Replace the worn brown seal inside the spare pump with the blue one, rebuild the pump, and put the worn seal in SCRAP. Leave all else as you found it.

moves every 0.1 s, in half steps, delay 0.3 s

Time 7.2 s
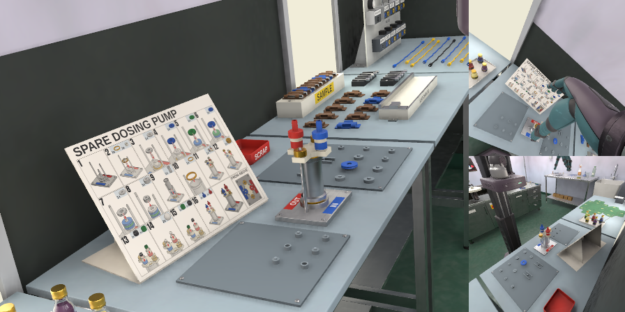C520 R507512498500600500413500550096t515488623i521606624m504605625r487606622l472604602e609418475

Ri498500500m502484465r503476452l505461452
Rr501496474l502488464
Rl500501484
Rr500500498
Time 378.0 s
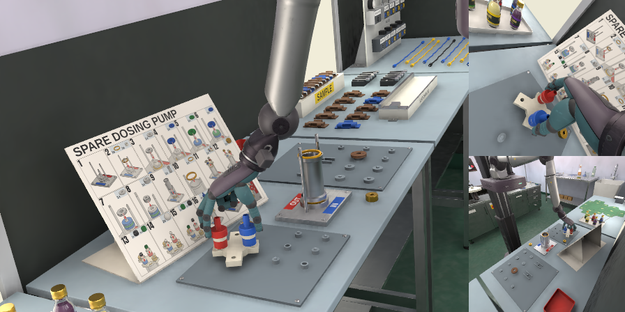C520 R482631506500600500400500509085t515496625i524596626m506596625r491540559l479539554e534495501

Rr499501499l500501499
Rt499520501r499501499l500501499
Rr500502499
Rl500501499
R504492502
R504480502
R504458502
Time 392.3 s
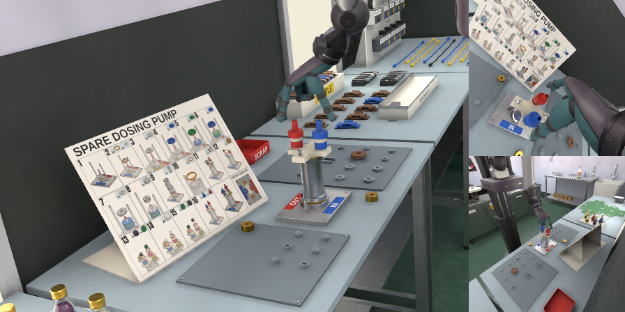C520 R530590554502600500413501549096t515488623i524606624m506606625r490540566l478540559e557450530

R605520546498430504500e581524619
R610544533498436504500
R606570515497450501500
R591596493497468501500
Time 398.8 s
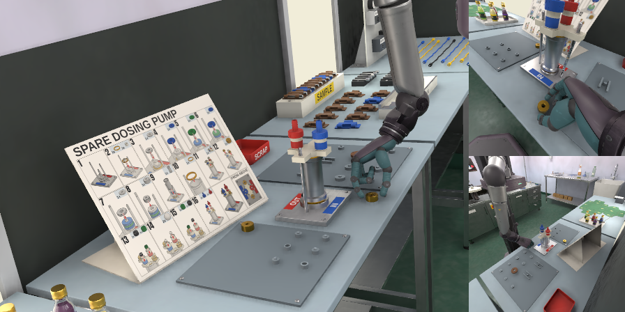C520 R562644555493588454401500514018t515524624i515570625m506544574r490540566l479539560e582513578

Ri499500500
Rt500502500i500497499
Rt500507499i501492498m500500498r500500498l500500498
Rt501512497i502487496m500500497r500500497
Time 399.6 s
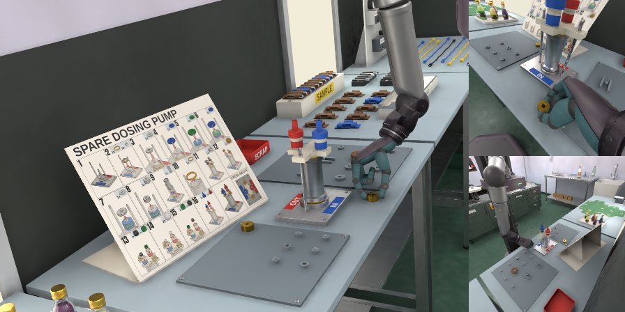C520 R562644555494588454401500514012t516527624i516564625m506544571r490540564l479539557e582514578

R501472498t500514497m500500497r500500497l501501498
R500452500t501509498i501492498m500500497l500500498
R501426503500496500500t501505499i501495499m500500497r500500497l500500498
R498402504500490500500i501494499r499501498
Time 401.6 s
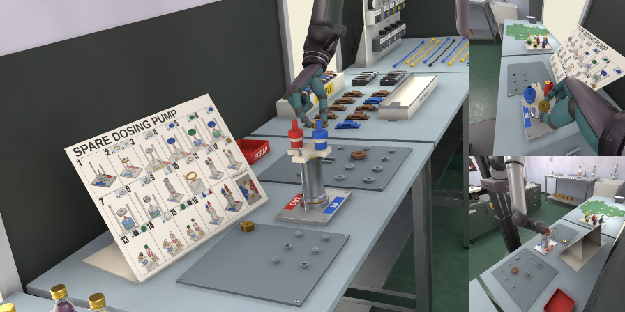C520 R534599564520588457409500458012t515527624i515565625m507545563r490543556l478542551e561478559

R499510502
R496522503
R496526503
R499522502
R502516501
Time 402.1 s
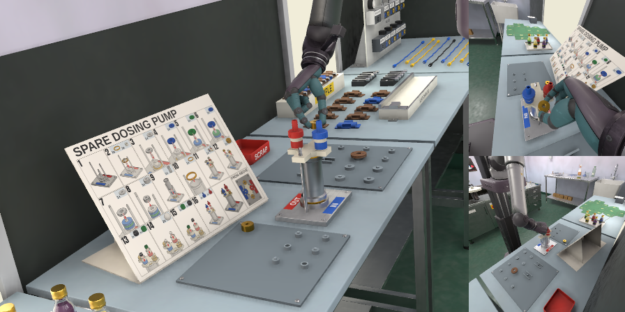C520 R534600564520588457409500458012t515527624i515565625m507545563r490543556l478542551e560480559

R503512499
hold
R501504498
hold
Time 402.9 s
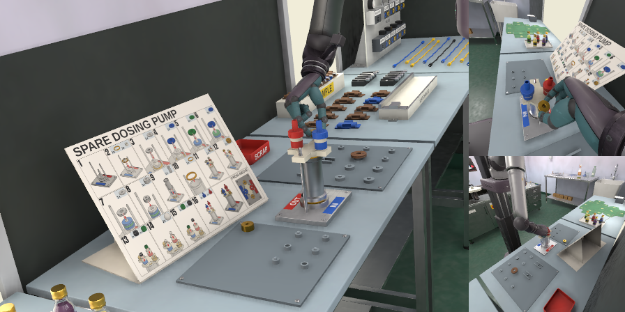C520 R534604564520588457409500458013t515527624i515564625m507545563r490543556l478542551e560483560

R500512500
R503512499
R505508498500508500500
R507504499500524500500
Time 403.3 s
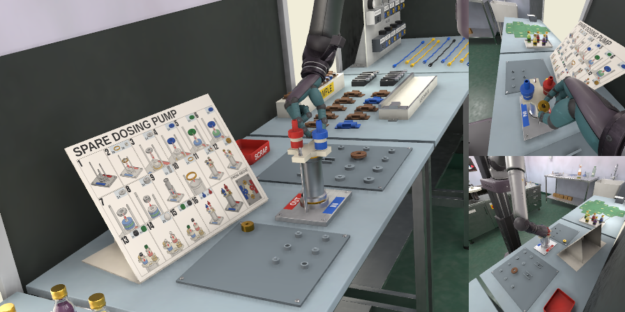C520 R533605564520588457409500458013t516527624i515564625m507545563r490543556l478542551e560484560

R510500499500564500500e539466528
R512500500502604501500
R514500499500620500500i502489497e585446553
R514500496500620500500e582460549
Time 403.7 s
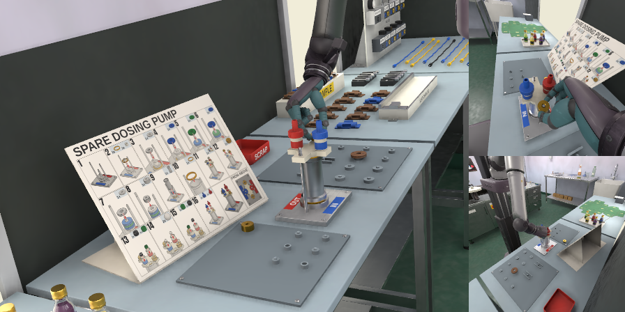C520 R534606564514588455405500470013t516527624i515564625m507545563r490543556l478542551e562483562

R512500495498612499500e558472532
R511500492498606499500e522486510
R509500491498604499500
R508500490501604498500
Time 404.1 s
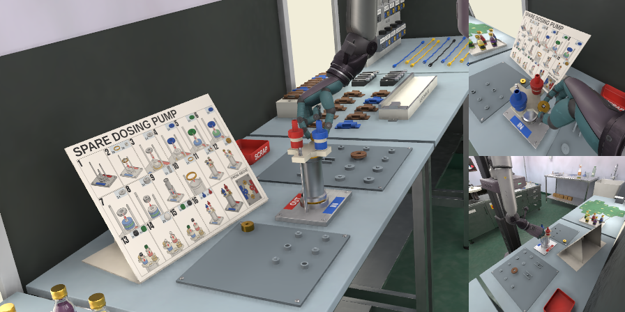C520 R534606564486588455404499527013t515526624i516563625m507545563r490543556l478542551e572477568

R508502490501608498500t504515496i501490497
R506502489503612499500
R506502489503606499500
R507502492504584497500
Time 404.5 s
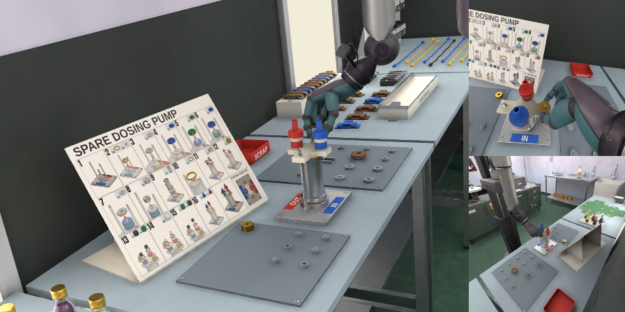C520 R534606564464588468434500575013t512527624i516564625m507545563r490543556l478542551e573475569

Rt504510498i501493498
R503500499501510498500t500502500i500498500
R501500503500472500500t499498500i500501500
R498500508502436501500t499496500i500502500
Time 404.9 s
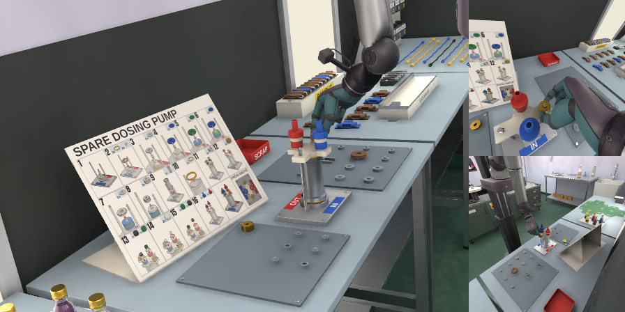C520 R535606563454588493485500599012t514528624i515565625m507545563r490543556l478542551e562477561

R495500509501410503500
R497498510502396501500
R500498509500392500500e565488544
R500498509502392501500e533494523
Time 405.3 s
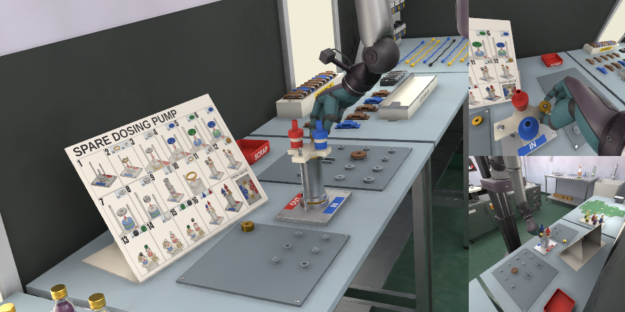C520 R534606564457588481461500592017t513524624i515567625m507545563r490543556l478542551e567477564

R500500509503388499500e476506485
R496500507503378499500e433526456
R495500502501368498500t502501500i500499500m500499511r500497510l501497508e418540446
R495500497499358497500t502506499i500496499
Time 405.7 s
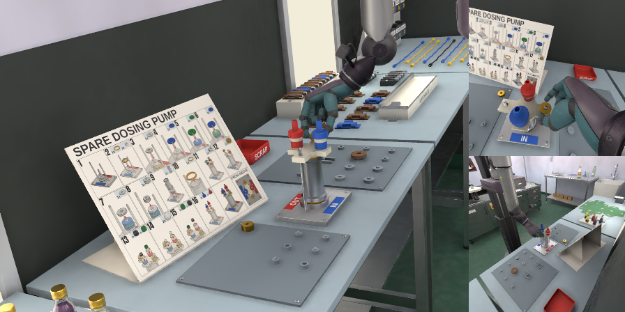C520 R534606564473588461416499554019t513522624i515567625m507545563r490543556l478542551e573475568

R497500496500362496500t502512498i502492498m500500506r500499505l500499504
R502498496498396495500t502517497i502488497m500500497r500501498l500501498
Rm500500497r500500497l501500497
R504498500499482497500t500513497i501490497m500500497r500500497l501501498
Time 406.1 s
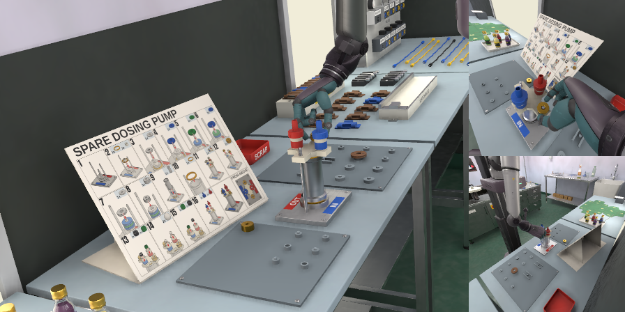C520 R533607564506589454401498484015t516523624i516564624m507543573r490540564l479539558e561483561

R505498498500516500500i502488496m500500497r500500497l501501498
R509498500500564500500l500500498
R512498500500606500500m500500497r500501497l500500498
R513498500500624500500e566442543
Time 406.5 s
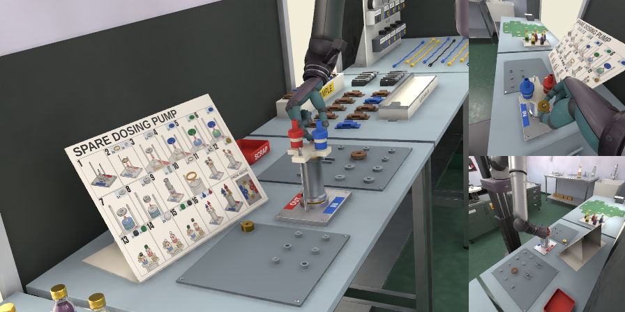C520 R534607564518588457408500461012t516527624i516564624m507544569r490540561l479540555e557486558

R514498496500626500500i501489497m500500497l500501498
R513498493498620499500t503513497m500501498r499501498
R511498492498616499500
R509498491499614497500e481494481
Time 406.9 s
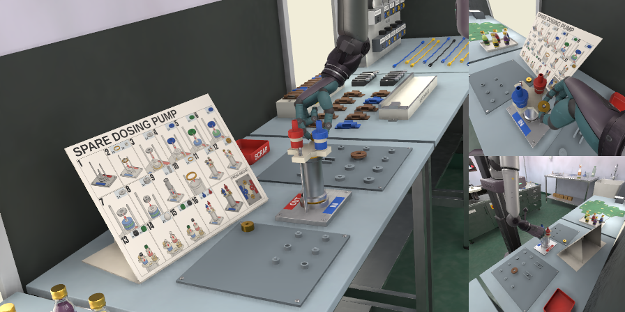C520 R534607564488588454403499523012t514526624i516563624m507544565r490541558l479541553e566478564

R509500491501614498500e453502461
R507500490501616498500e437508445
R508500489503614499500
R508500490503592499500t506513497m500501499r500501499l500501499
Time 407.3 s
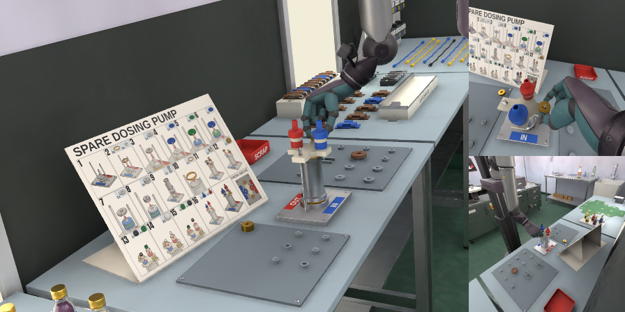C520 R534606564466588466430500571013t513526624i516563624m507545563r490542556l478541552e569475565

R505500491503564499500t505510498i501491498
R502498496503522499500t501503499i500496499m500499500r500501500l501500500
R500498500502484501500t498498500i500500499m500499501r500499501l500499501
R497498505500444500500t498496500i500501499
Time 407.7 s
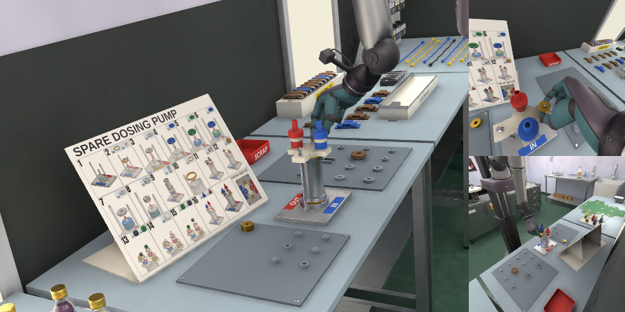C520 R535607564454588490480500598013t514527624i516564625m507545563r490542556l478542551e559477557

R495498509500416500500
R495498509500398500500t500499500
R498498508500392500500e563492555
R500498509502390501500i500501501e536498531
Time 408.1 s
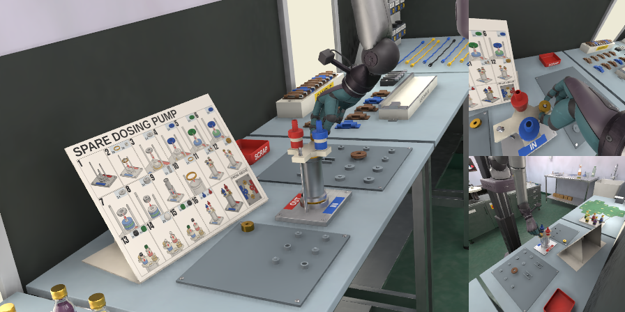C520 R534606564456588483465500594016t513524624i516566624m507544563r490541557l478541552e561476558

R500500509502384501500e484514491
R496500507502372501500e447534464
R494500503501360498500t501501500i499498500m499499511r500499509l501498508e434550455
R494500499499352497500t502505500i500498500m499499510
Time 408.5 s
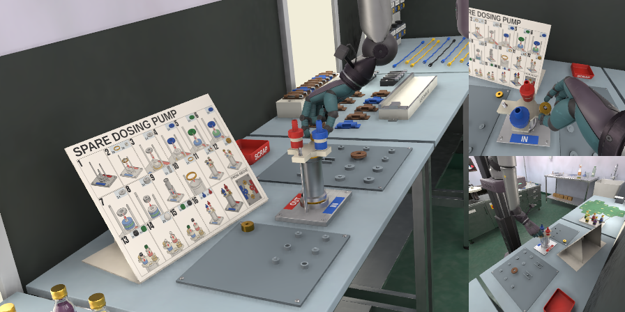C520 R534606564470588464423499564018t513523624i516566625m507544564r490541557l478541552e567475564

R496500498500358496500t502511498i501493498m500500505r500500505l501499504
R501498498498396495500t501516497i502489497m500500497r500501497l501501498
Rt500514497m500500497r500500497
R504498497499482497500t500513497i501489497m500500497r500500497l501501498
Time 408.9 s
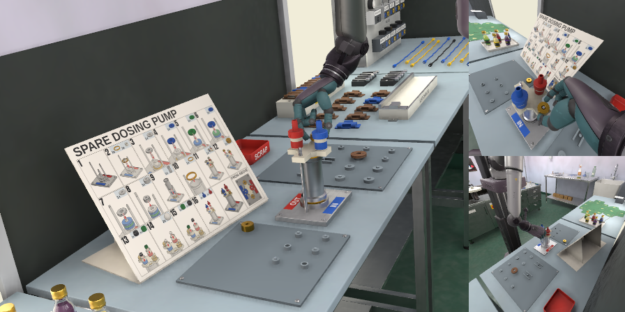C520 R533607564506589454401498484015t516524624i516564625m506543572r490540565l479539559e557484557

R507498499500516500500i501488497m500500497r500500497l500500498
R509498500500564500500m500500497l500500498
R511498501499606502500i502487496m500500497r500501497l500500498
R513498500499628502500
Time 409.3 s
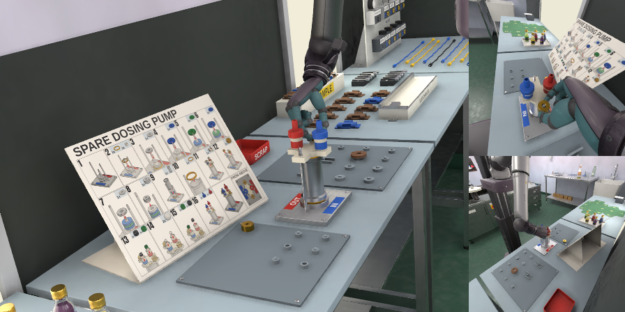C520 R534607564517588456407500463012t515527624i515564625m506543568r490541560l479540555e555487555

R513498498500632500500m500501498r500501498l500501498e551446532
R513498493499628497500
R512498491499622497500t503514497i502490497m500501498r500501498l500501498
R510498490499620497500
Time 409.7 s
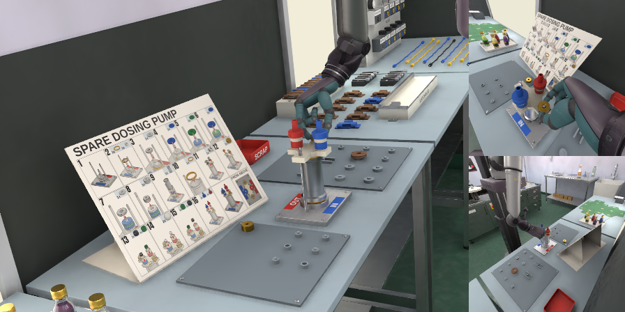C520 R534607564487588454403499524012t514526624i516563624m506544565r490542558l479540553e562479560

R510500490501618498500e458500456
R508500489501618498500e440506438
R507500488503608499500
R506500489503584499500t506513497i501489497r499501500
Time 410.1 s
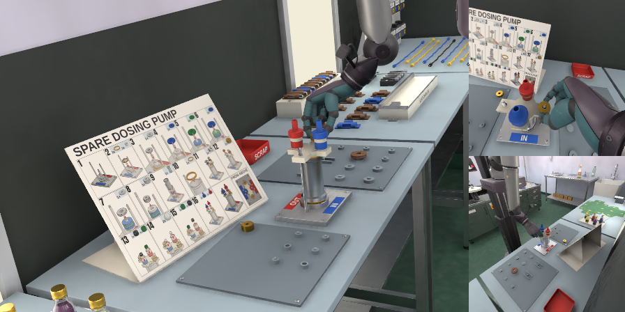C520 R534606564462588471440501580013t513526624i516563625m506545563r490542556l478541551e562476559

R504500493503556499500
hold
R499498497
hold
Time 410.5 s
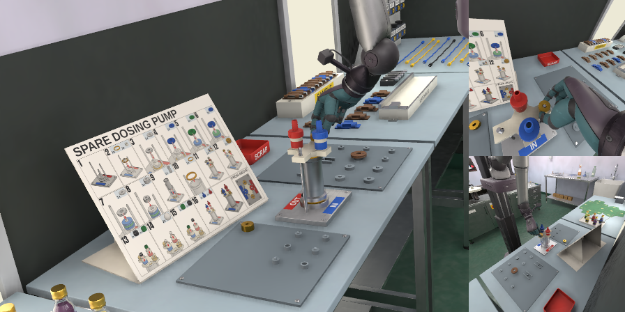C520 R535607564454588493486500599012t515527624i516564625m506545563r490543556l478541551e554477551

hold
hold
R499498502499484502500t502510497
R498498504499464502500t501505499i500495499
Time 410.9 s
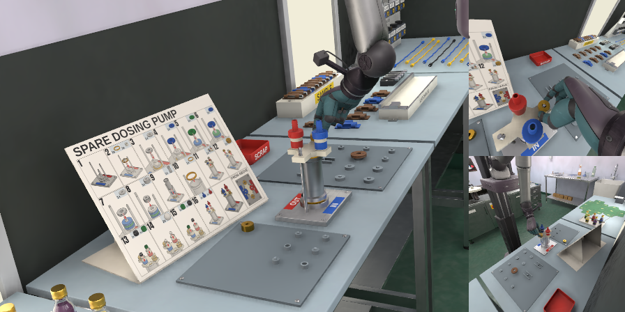C520 R535607564454589496491500600012t515527624i516564625m506545563r490543556l478541551e553477549

R496498507499434502500t500499500i500501500
R495498509499408502500t500498500i500503500
R495498509500392500500t501497500i501503500
R499498511502386501500e545498547
R501500510502384501500e502514508
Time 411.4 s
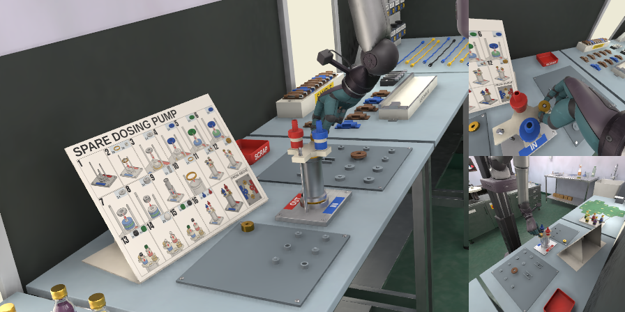C520 R534607564455588486469500595015t515526624i515566625m506544563r490543556l478541551e557476555

R501500507502376501500e462532473
R498500504501364498500e449550463
R496500500500354496500t498502500i499496500m500499511r500497510l501498509
R496500500500350496500t498502500
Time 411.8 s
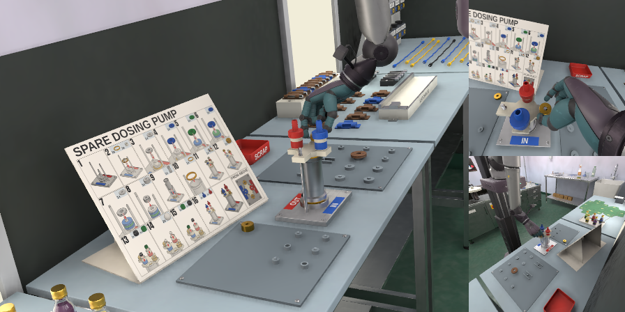C520 R533606564471588463420498560020t516522624i516568625m506544563r490543556l478541551e560478558

R500500500500372496500t499504500i499500500
R503498499499414497500t500508499i501497499m500501501r500500501l500500501
R505498498499460497500t500512497i501492497m500500497r500500497l500500497
R505498498498494499500t501516496i502487496l501500497
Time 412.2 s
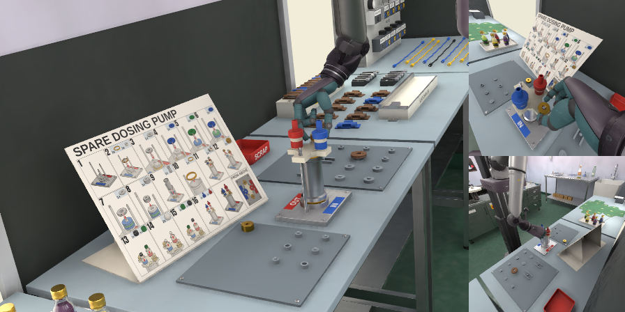C520 R533607564506589454401499485017t515522625i515565625m507543573r490540565l479539559e553487553

R507498499500536500500t501513497m500500497r500500497
R509498500500584500500m500500497r500500497l501501498
R513498498500620500500m500500497l501500498
R513498498500636500500m500500497r500500497l500500498
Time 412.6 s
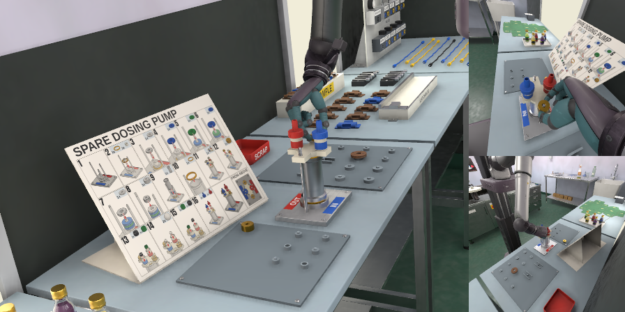C520 R534607564518588456407500462012t515527624i515565625m507543571r490540563l479539557e552489553

R514498496500638500500t502513497m500500497r500501497l500500498
R513498493498634499500
R512498491498628499500t503515496i501490497m500500497r500501498l500501498
R510500490498624499500e471492461
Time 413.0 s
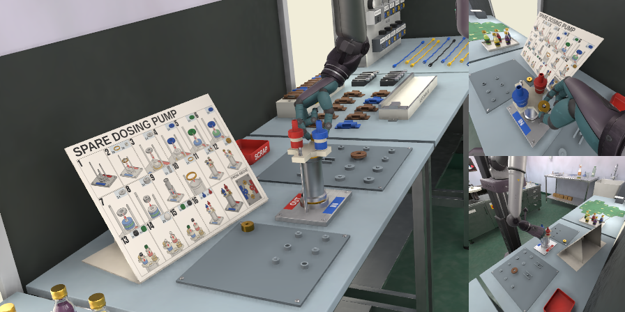C520 R534607564493588454401499513012t514526624i516564624m507544567r490540560l479540555e556482556

R508500489501622498500t505514496m500501498r500501498l500501498e453496440
R506500489501616498500
R506498489503594499500
R505498491503564499500t505511498i501492498r500501500
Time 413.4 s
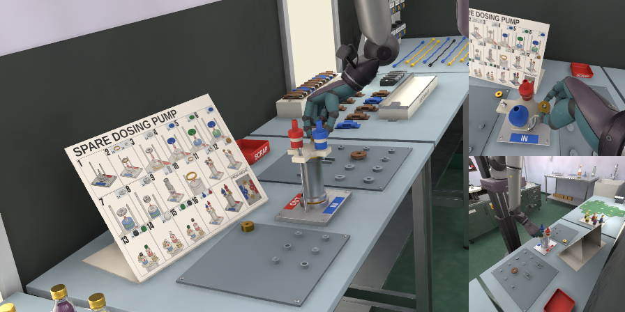C520 R535607564461588472441500581012t513526624i515564625m507544563r490541557l478541552e556477553

R502498496503522499500t502504499i501496499
R502498501500484500500t499498500i500500499r500499500
R499498506500444500500t499496500i500501500r500499500
R497498510499414502500
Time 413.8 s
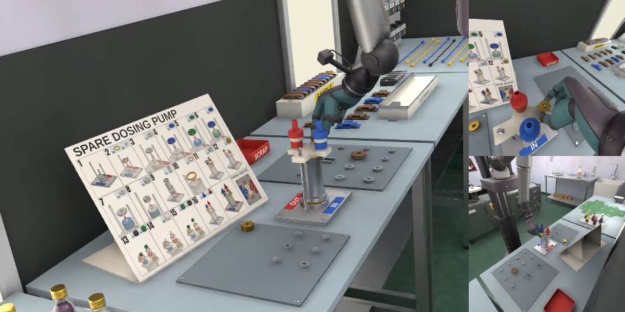C520 R535607563454588493486500599012t514527624i515565625m507545563r490542556l478541551e550477545

R497498510499394502500e548500563
R497500510500384500500e530508541
R498500508500380500500e500520509
R497500505500372500500e483532493
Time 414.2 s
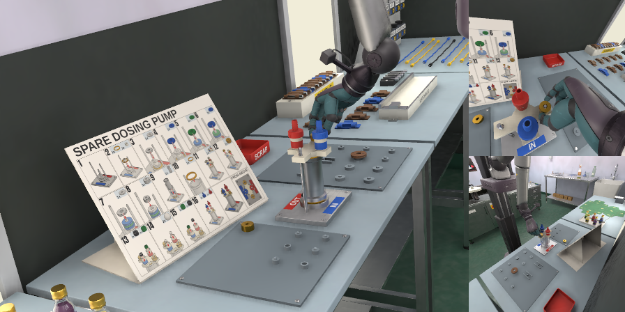C520 R534607564457588480457500590017t513523624i515566625m507545563r490541556l478541551e555477553

R498500504501362498500t499502500
R496500503501354498500t501503500i500499500m499499511r500499510l501498508
R497500501501350498500t502508499i501495499m500499510r500499508l501498507
R499498502499372497500t502513498i501490498m500500504r500500503l501500503
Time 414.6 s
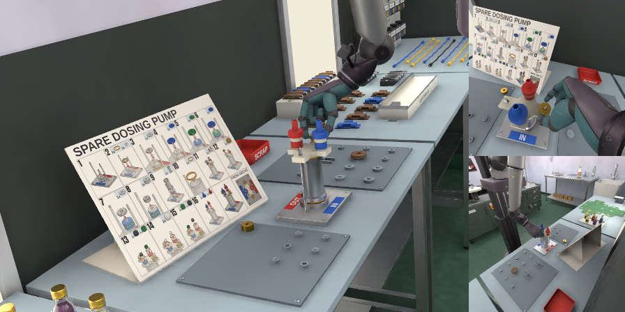C520 R533607564474588460415499552019t513521624i515566625m507545563r490541556l478541551e556479554

R501498498499414497500t502514497i502488497m500500497r500500497l501500498
R503498499499460497500t501513497i502488497r500500497l501500498
R504498500501494498500t500512497m500500497r500500497l500500498
R507498499500534500500i502487496m500500497r500500497l500500498
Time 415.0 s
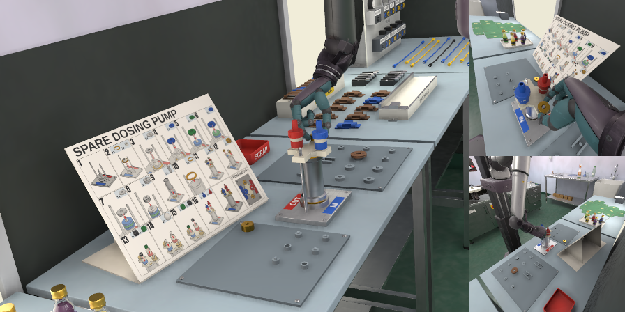C520 R534607564513588455405499470013t516525624i515563625m507544571r490540563l479540557e551490551

R509498500500582500500m500500497l500500498
R513498500500622500500m500500497r500501498l500501498e528444520
R514498499500644500500e531440519
R515498497500646500500e528446515
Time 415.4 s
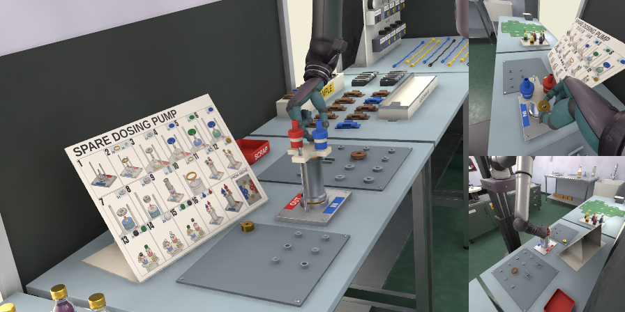C520 R534607564514588455405500470012t514527624i516564625m506543566r490540559l479539554e552488552

R515498494500638500500t504513497m500501499r499501498l500501499
R512500491499630497500
R510500490499624497500
R508500489501620498500m500501499r500502499l500501499e455494437
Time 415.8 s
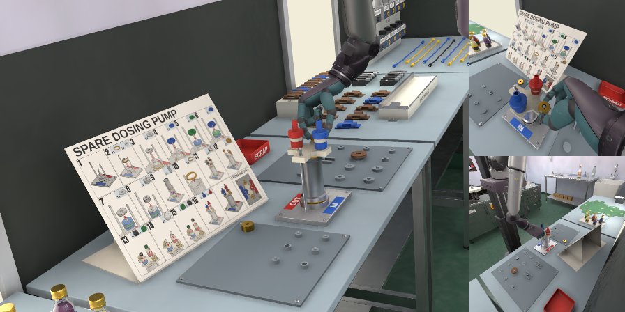C520 R534607564483588456406499535013t513525624i516562625m507543564r491541558l479540552e556481555

R508498489501612498500
R507498488501588498500
R505498491500556500500t504509499i501492498
R503500495502514501500t501502500i500497500r500499500
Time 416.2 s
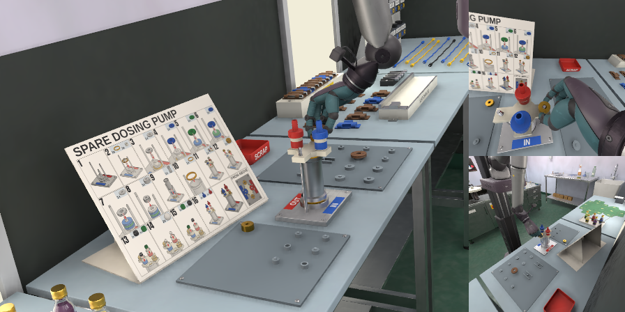C520 R535607564457588480458500591013t513525624i516562625m506545563r490543556l478542551e552477548

R499498502502476501500t499497500i500500499
R497500505502438501500t499496500i500501499
R495500509499410502500
R495498509499392502500t500498500e541504559
